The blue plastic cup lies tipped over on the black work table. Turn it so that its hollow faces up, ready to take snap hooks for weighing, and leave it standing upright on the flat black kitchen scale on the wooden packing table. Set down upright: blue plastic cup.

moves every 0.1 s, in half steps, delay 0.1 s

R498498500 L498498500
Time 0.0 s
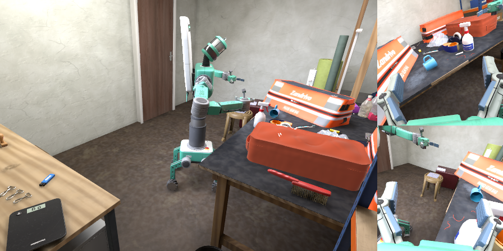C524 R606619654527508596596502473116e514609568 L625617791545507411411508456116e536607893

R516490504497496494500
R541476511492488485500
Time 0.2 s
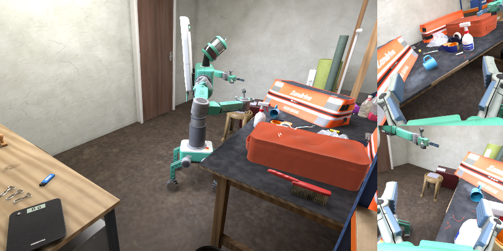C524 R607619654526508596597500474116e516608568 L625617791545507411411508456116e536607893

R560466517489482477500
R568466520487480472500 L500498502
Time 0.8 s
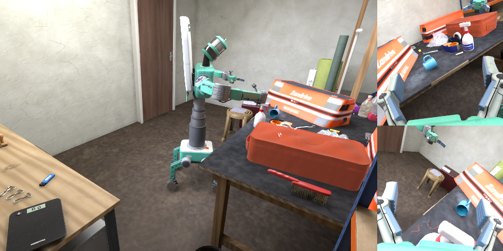C524 R629610660507519598595469499116e550582572 L625617791545507411411508456116e536607893

R556478524485480472500
R554482524485478472500
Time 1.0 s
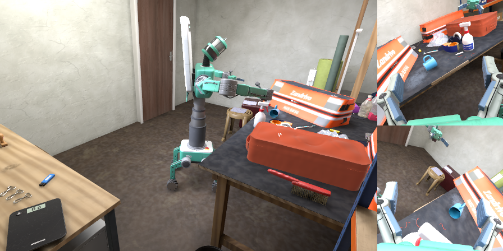C524 R634608662503522597592462506116e555579574 L625617791545507411411508456116e536607893

R552486524485478470500
R549488526485480470500
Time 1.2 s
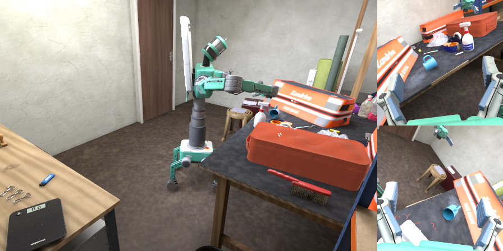C524 R640607665497528596587453516116e563574578 L625617791545507411411508456116e535607893

R545492525485480472500e564484543
R543492525485480472500
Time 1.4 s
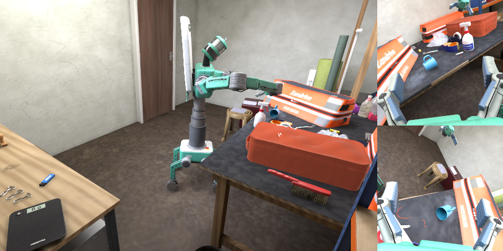C524 R646606668492535593578444528116e574571585 L625617791545507411411508456116e535607893

R541498525485478470500
R539498527485478470500
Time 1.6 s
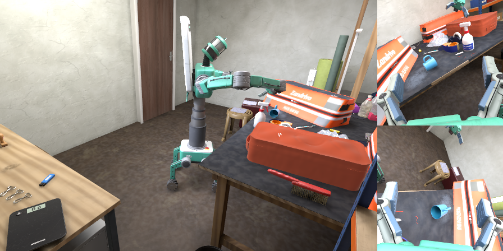C524 R650605670489540591571439535116e577570587 L625617791545507411411508456116e535607893

R537502526487480472500
R535502526487480470500
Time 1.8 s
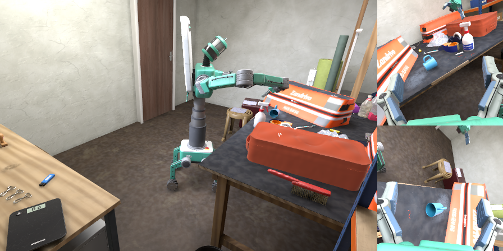C524 R655606673486546588561434544116e583568593 L625617791545507411411508456116e535607893

R533506526485480470500
R531508526485480470500
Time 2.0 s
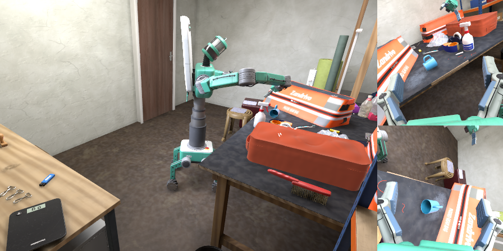C524 R659607677485553583547430554116e589566600 L625617791545507411411508456116e535607893

R529510525485478470500
R527512525485478472495
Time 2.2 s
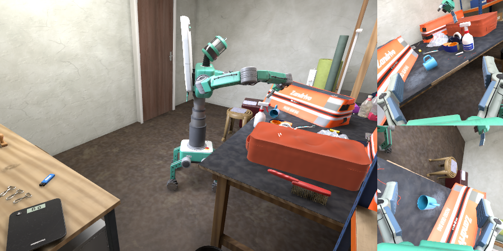C524 R662608679484558580538429559116e591566603 L625617791545507411411508456116e535607893

R527516525485480472500
R525518525485480470492
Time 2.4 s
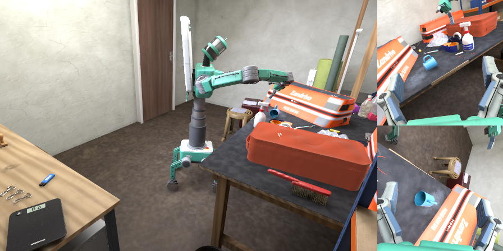C524 R666610683484565574522429567116e596565610 L625617791545507411411508456116e535607893

R523518525485478470500
R523518525485478470500
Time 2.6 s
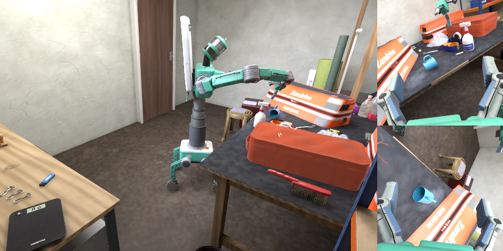C524 R669612685486571569509431572108e599564614 L625617791545507411411508456116e535607893

R521522525485480470497
R520524522485480470493
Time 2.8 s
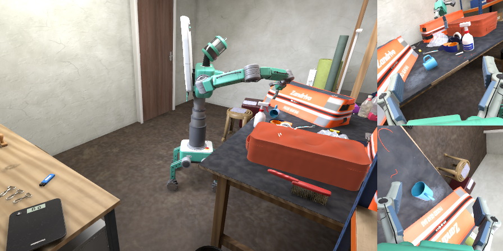C524 R671614688487575565499434575105e600564616 L625617791545507411411508456116e535607893

R520524522485478472500
R520526522485478472500
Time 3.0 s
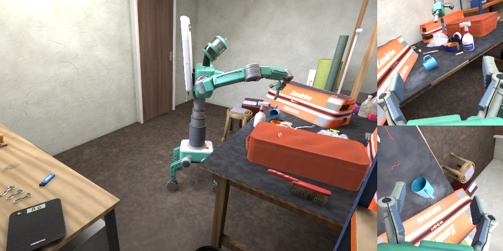C524 R673617690491579560486439578101e602563620 L625617791545507411411508456116e535607893

R517528524485480470500e515506528
R516528522485480470500
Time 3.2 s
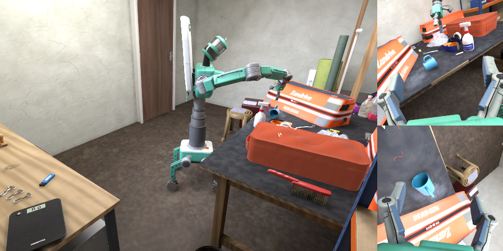C524 R676620693494583555474446580101e603563624 L625617791545507411411508456116e535607893

R516530522485478470500
R516532522485478470500
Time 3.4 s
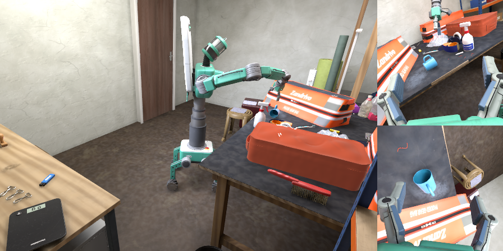C524 R678624695499587550462454580101e604564626 L625617791545507411411508456116e535607893

R516532522487478470500
R516532520487478470500
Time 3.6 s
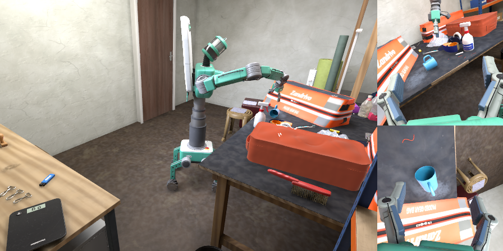C524 R680627698505589545451463579101e606564629 L625617791545507411411508456116e535607893

R514534520485480470500
R514536518485480470500
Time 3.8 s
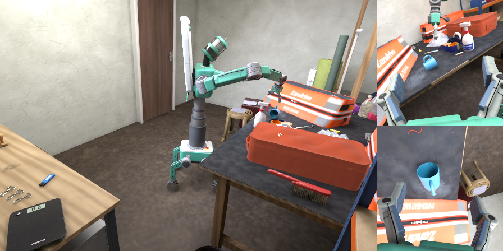C524 R682631700511590541441472576101e606564631 L625617791545507411411508456116e535607893

R514534518485478470500
R514536516485478472500
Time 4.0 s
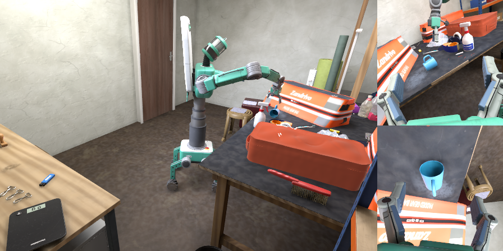C524 R684635703518591537433483572101e607563633 L625617791545507411411508456116e535607893

R514536518485480472500
R514536516487480472500
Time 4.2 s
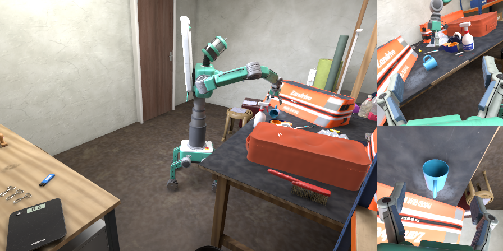C524 R686641705526591533425498566101e608563637 L625617791545507411411508456116e535607893

R512534515489482477500
R513538511492488483500e513522524
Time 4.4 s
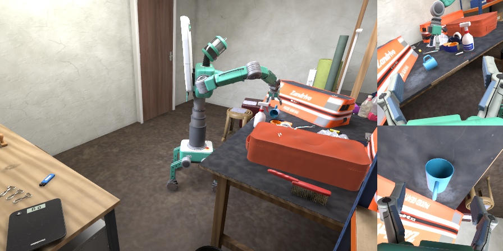C524 R687644706530590531421505561101e609564639 L625617791545507411411508456116e535607893

R511528509497494490500e512524515
R504512502
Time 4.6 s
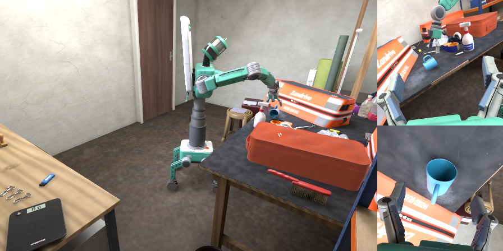C524 R689649708534589530419511557101e610566642 L625617791545507411411508456116e535607893

R498498500500500498500
R496496498
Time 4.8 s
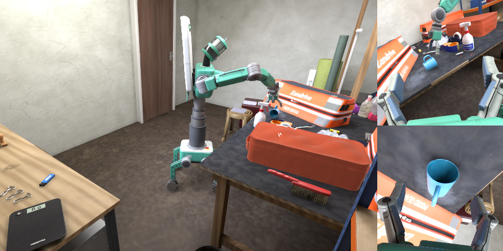C524 R689649708535589530419512557101e610566642 L625617791545507411411508456116e536607893

hold
hold
hold
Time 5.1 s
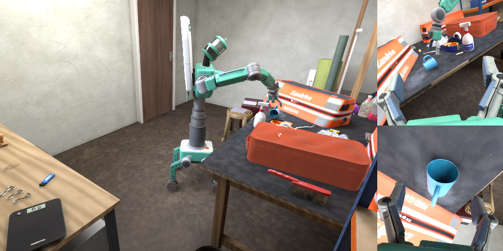C524 R689649708535589530419512557101e610566642 L625617791545507411411508456116e536607893

R496494496
hold
hold
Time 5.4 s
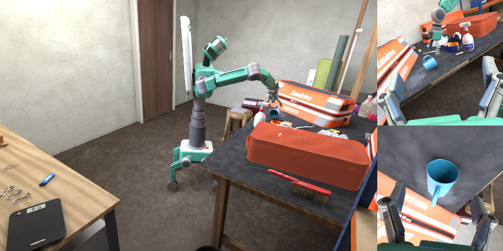C524 R689649708535589530419512557101e610566642 L625617791545507411411508456116e536607893

hold
R507524511
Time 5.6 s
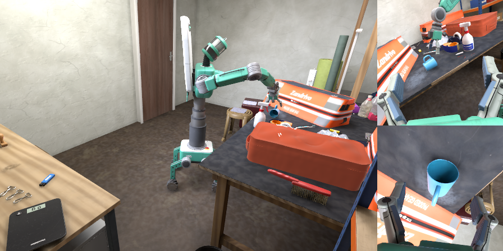C524 R689649708535589530419512557101e610566641 L625617791545507411411508456116e536607893

R516550522
R521566529
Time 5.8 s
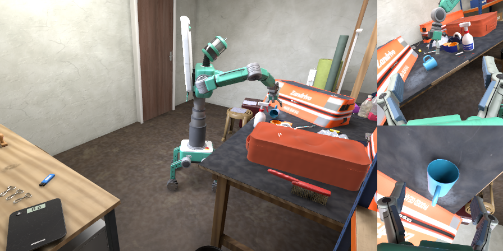C524 R690650709535589530419512557101e611567643 L625617791545507411411508456116e536607893

R523562527500500500500
R520556522
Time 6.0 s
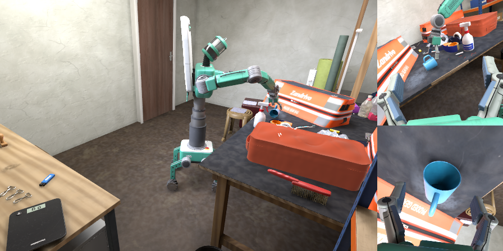C524 R692658712534589530419512557101e613573647 L625617791545507411411508456116e535607893

R516546518
R513534511
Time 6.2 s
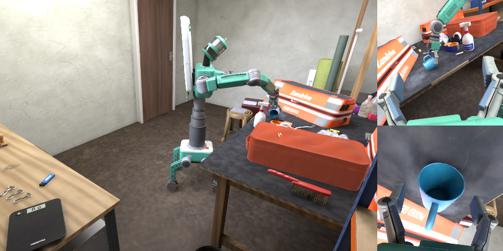C524 R695664715534589530419511557101e615579651 L625617791545507411411508456116e536607893

R509524507
R504510502
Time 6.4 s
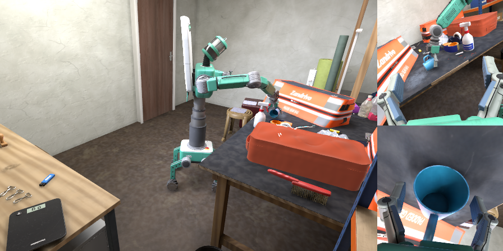C524 R696669716534589530419511557101e616584653 L625617791545507411411508456116e536607893

hold
R498496498
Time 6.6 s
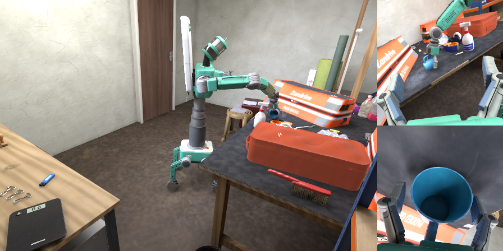C524 R697671717534589530419512557101e616586654 L625617791545507411411508456116e536607893

R496496498500500500465
hold
hold
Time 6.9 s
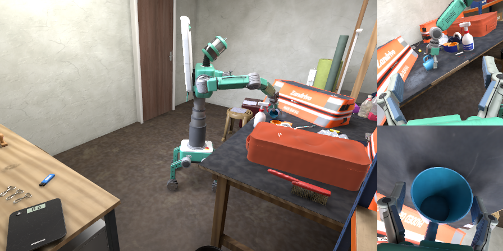C524 R697671717534589530419512557101e616586655 L625617791545507411411508456116e536607893

hold
hold
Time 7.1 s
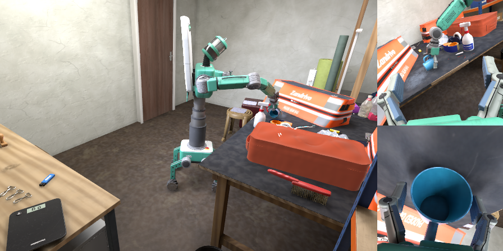C524 R697671717534589530419512557090e616585654 L625617791545507411411508456116e536607893

hold
hold
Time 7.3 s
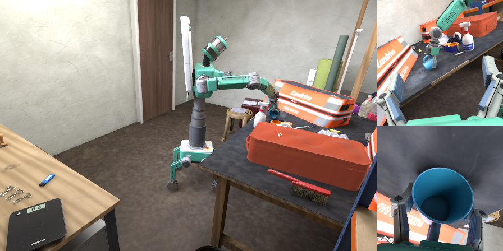C524 R697671717534589530419512557072e616585654 L625617791545507411411508456116e536607893

hold
R498498500500500500492
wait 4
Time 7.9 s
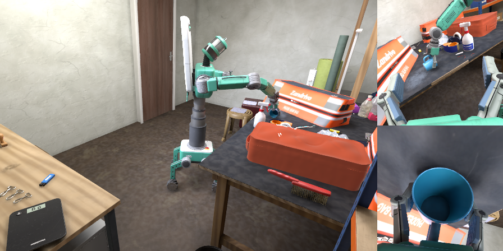C524 R697671717534589530419512557072e616586655 L625617791545507411411508456116e536607893

hold
hold
R496466496
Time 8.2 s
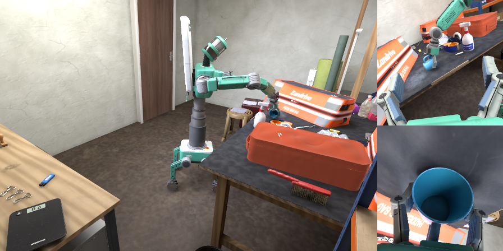C524 R697671717534589530419512557071e616585655 L625617791545507411411508456116e536607893

R495434493498498500500e493468487
R491410487492488499500
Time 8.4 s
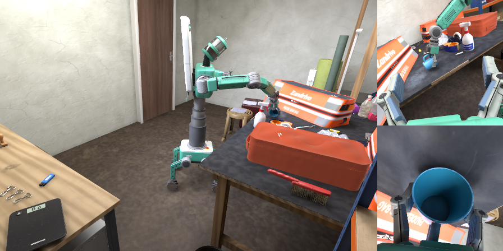C524 R697667716534589530419512557071e616584654 L625617791545507411411508456116e536607893

R484412482486478498500
R481412474480472498500
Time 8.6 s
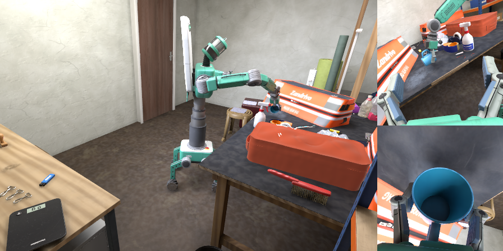C524 R696657715533590529416514552071e615579652 L625617791545507411411508456116e535607893

R475416469478470500500
R470420464478470500500
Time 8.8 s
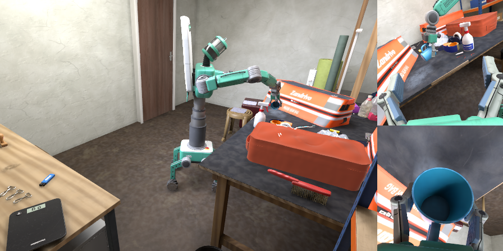C524 R694649712531592525411519542071e613573650 L625617791545507411411508456116e535607893

R468426458478470500500e482458478
R465432452478470500500e479460471
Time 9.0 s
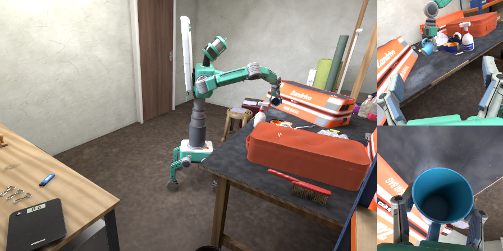C524 R690639708528594520406523527071e610564646 L625617791545507411411508456116e536607893

R462434447478470500500e476458467
R458438445478470498500e474456467
